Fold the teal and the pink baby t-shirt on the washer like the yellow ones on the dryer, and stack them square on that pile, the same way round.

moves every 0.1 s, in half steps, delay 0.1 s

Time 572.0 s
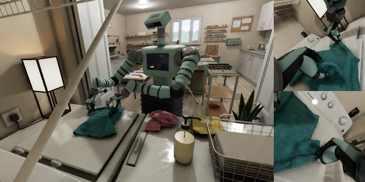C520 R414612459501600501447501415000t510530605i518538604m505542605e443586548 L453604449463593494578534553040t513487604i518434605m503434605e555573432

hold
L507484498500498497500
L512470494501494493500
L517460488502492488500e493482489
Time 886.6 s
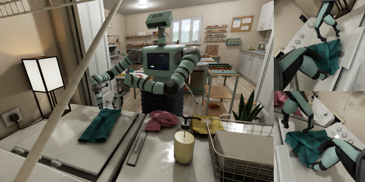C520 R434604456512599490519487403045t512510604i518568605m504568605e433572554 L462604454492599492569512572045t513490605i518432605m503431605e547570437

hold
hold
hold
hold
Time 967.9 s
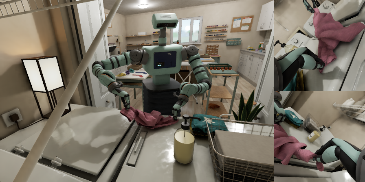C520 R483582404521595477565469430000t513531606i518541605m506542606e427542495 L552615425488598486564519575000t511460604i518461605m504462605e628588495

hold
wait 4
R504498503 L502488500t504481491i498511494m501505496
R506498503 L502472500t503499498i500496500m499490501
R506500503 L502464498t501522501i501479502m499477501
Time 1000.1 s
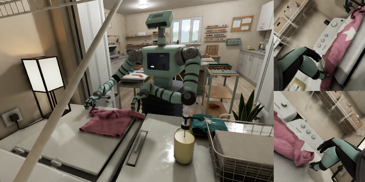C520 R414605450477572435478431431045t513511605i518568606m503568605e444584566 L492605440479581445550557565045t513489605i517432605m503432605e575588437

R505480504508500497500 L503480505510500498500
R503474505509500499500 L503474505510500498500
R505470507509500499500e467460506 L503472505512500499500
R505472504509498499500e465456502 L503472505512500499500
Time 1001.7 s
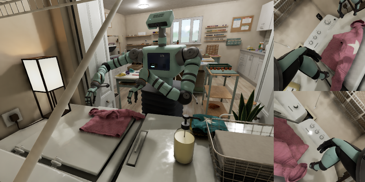C520 R420591447489589457481455413044t513511605i518568606m503568605e424554560 L489589438485596476557528577045t513489605i517432605m503432605e569587439

hold
L498498501
hold
Re504510502
Re512534504 L498498501
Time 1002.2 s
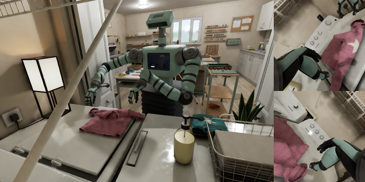C520 R420591447489589457481455413044t513511605i518568606m503568605e424554560 L490590439484595473557531576045t513489605i517432605m503432605e570588439

hold
hold
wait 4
R503498498498500501500
R509498492496502501500
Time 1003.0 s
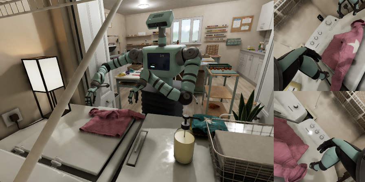C520 R420591447489589457481455413044t513511605i518568606m503568605e425555560 L490590439484595473557531576045t513489605i517432605m503432605e570588439

R514498485494504502500 L501498502
R517498483494504502500
R522500480492502503500
R526498477490504502500
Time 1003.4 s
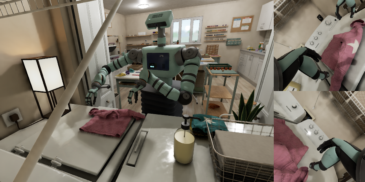C520 R421591444487588454480452415044t513511605i518568606m503568605e426560558 L489591440485595473557531576045t513489605i517432605m503432605e570588439

R524498479490504502500
R521500478492504503500
R520500479492504503500
R519500482492504503500
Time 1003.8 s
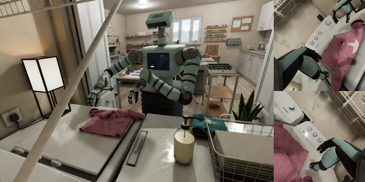C520 R426592439484584448478446419044t513511605i518568606m503568605e431569554 L490590439485595473557531576045t513489605i517432605m503432605e570588439

R517500486494502502500
R514498488496502501500
R510496493
hold
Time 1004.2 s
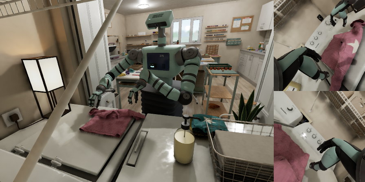C520 R429592435482582445477442422044t513511605i518568606m503568605e434575551 L489591439485595473557531576045t513489605i517432605m503432605e570588439

hold
hold
Re509512499
Re527532496
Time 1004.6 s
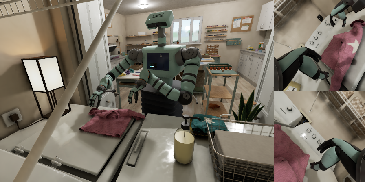C520 R429592435482582445477442422044t513511605i518568606m503568605e435575551 L489591439485595473557531576045t513489605i517432605m503432605e570588439

Re540548494
Re546552490
Re545546488
hold
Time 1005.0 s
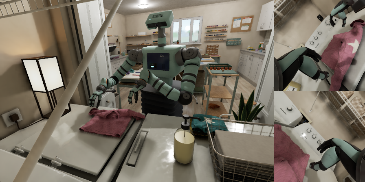C520 R429592435482582445477442422044t513511605i518568606m503568605e442584550 L490591439485595473557531576045t513489605i517432605m503432605e570588439

hold
R503498501
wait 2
R506498501503498501500t500503500i500499500m500499500 L500500500502500499500t500497500i500502500m500501500
R507500503507498500500t501511499i500494499m500497500 L497502499503500498500t501489499i500507500m500504500
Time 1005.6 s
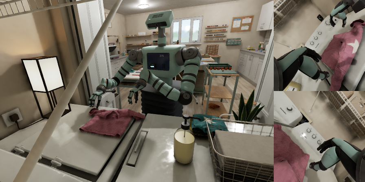C520 R429592435482582445477442422044t513511605i518568606m503568605e445587549 L489591439485595473557531576045t513489605i517432605m503432605e570588439

R508502504510498498500t500503500i500498500m500499500 L494502499504500499500t500496500i500502500m500502500
R511502505512498496500t500510498i500493499m500496499 L493504500506498498500t500501500
R512502504514496495500t499496500i500501500m500499500 L490506500506498498500
R512504504517496496500 L490508500505500497500
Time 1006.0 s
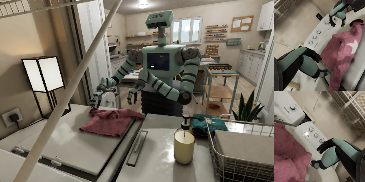C520 R431593436484585451478448417034t513518604i518564605m503566605e443585548 L488592439486596476557527578036t513484604i517436605m503435605e569588440

R512504504519496496500t500494501 L489508498507500495500
R514504503518494495500 L489506498509498496500
R515506504518494495500 L489508498508498497500
R513506505519496496500 L489508498508500497500
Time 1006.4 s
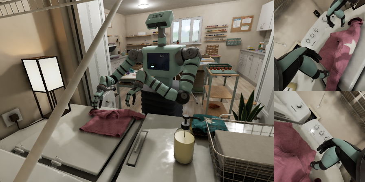C520 R433595437489592462479460411039t513514605i518565605m503565605e440581546 L485594439490598482557521580039t513486604i517435605m503434605e566587441

R515504504519496496500 L489508498508500497500
R515504504518496495500 L489508498508498497500
R514506503518496495500 L489508498508498497500
R512506504518496495500 L491508497508500497500
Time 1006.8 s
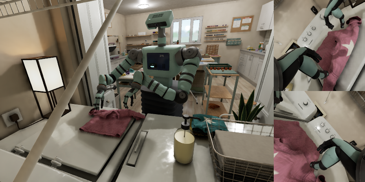C520 R436597438493597475481474405039t513513605i518565605m503565605e437578543 L482597439492599487557515581039t513487604i517435605m503434605e564586441

R511502505517496496500 L492506498508500497500
R512502504513496498500 L492504498506500498500
R509502503510496498500 L494502499503498498500
R508500502508498497500 L497502499503498498500e494492495
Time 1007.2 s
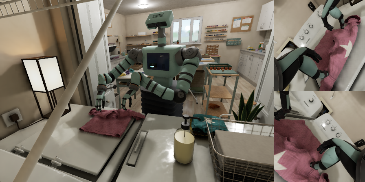C520 R438599439497599487483486402039t513513605i518565605m503565605e435575539 L479599438495600493557509582039t513487604i517435605m503434605e562585442

R506498501506500498500
hold
L503496501
hold
